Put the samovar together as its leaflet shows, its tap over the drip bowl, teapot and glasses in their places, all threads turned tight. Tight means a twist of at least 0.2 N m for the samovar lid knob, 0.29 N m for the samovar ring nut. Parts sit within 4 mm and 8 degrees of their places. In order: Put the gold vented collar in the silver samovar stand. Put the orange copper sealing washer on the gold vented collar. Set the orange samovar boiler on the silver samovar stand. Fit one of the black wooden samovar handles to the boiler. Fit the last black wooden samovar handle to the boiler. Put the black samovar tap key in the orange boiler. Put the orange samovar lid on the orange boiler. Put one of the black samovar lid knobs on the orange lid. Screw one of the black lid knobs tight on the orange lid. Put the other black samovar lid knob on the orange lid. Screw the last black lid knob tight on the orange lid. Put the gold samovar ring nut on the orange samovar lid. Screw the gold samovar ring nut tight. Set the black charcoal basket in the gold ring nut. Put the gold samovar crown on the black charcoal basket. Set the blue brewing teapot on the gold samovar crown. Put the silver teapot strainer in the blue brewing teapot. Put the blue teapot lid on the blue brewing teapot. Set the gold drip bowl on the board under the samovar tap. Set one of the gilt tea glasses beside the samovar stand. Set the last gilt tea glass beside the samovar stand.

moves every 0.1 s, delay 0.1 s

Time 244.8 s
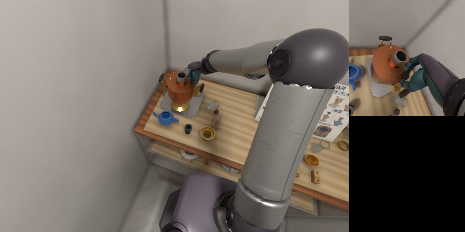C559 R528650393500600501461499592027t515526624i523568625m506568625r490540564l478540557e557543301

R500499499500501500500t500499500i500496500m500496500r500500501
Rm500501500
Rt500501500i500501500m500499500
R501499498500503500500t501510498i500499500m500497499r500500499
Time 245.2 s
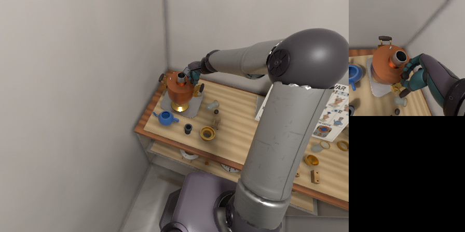C559 R528650393500600500461499592023t515526624i524564625m506565625r490540566l479539559e557543301

R501500498500514500500t502518495i499495498m500493497r500500497l500500497e473497496
R501500498499528500500e447496491
R500500499500538500500t501516496i499492498m499491497r500500497e426499487
R500499499500543500500t502517495i499491498m499491497r500500497l501501498e417506485
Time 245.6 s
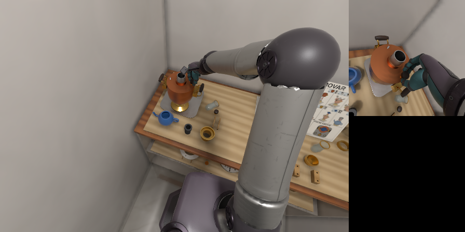C559 R528650393499600500474500597020t515530624i524564625m507565625r490540564l479540557e549542300

R500499499501544499500t502519494i499490497m499489496l501501498e417514485
R501499499500548499500t503520493r500500497l501501498
R501499499500553499500r500500497l500500498
R501498499500558499500l500500498
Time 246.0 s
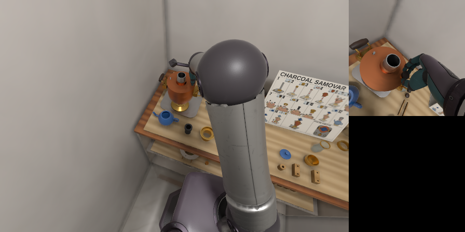C559 R528650393499600499524501597019t514530624i524564625m506564625r490540561l479540555e524545295

R500498499501561498500r500501497l500500498
R500498499501561498500
R500498499500561499500l500501498
R500498498500549499500
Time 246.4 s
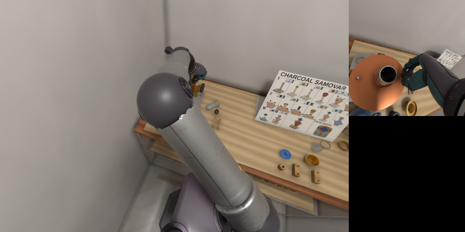C559 R528650393499600500580501561019t515530624i524564625m506564625r490540558l479541552e501560294

R501499498500530499500i498490497r500501499
hold
hold
Rt503520494r499502499
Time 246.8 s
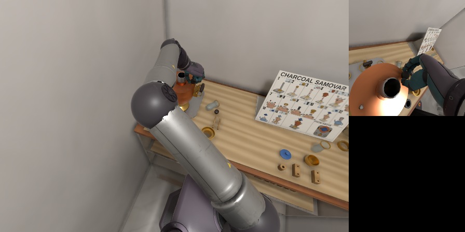C559 R528650393500600501598500522019t515530624i524564625m506564625r490541557l478542551e496570299

hold
Rt502514496i498493498m500493498r500501500
R501498498t500504499i500498500m500498500r500499500
R501497498500495500500t500499500i500501500m500501500
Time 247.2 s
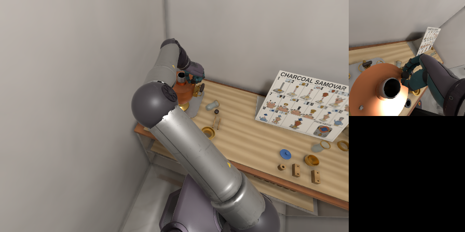C559 R528650393500600500598500521019t515530624i524564625m506564625r490543556l478542551e496571299

R501497499500478500500t500497500i500503500m500504500r500499500
R501498499500460500500i500503500
R501498498500447501500
R501499498500442500500
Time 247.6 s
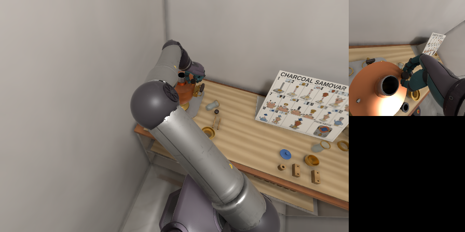C559 R528649393500600500591500540025t515526624i524567625m506567625r490541556l478542551e497566296

R501500498500440500500
R500500499501440500500
R500499499501444501500
R500497499502449501500t500499500r500500502l500499501e584470512
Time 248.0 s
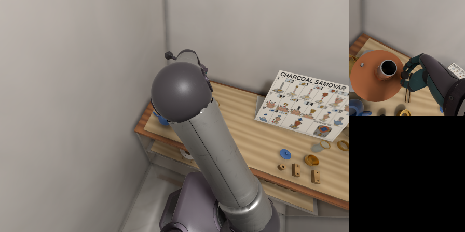C559 R528650393500600498546501589026t515526624i524568625m506568625r490541556l478542551e513550294

R500496499502453501500i500501500r500501504l501497503
R500496499502455501500r500499506l500498505e584490514
R500496500501456501500m501501500r500499503e584500515
R500495500502465501500r500498504l500500502
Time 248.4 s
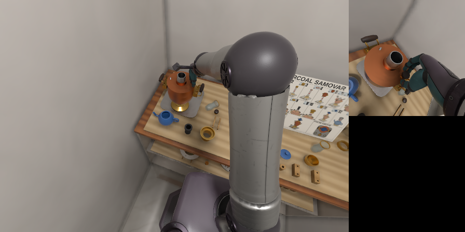C559 R528651393500600499491501600027t515525624i524568625m506568625r490542560l479539554e540542298

Rr500499503l500501503
R500497500501491501500r500499503
R500498499r500500502
Rl501500501
